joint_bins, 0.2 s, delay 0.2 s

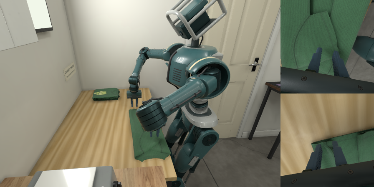R joints 85 55 -119 119 -110 63 -20, 351 -233 849, 0 0 -100, -100 1 0, 26. L joints 81 34 -121 133 -123 70 18, 249 117 851, 1 -1 -100, -100 -2 -1, 26. Torso joints 449. Base. Camera 374 803 1458, -6 -90 -44, -100 8 -2

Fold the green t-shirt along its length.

136 130 134 124 143 135 117 102 137 126 138 128 147 132 123 102 128 128 128 128
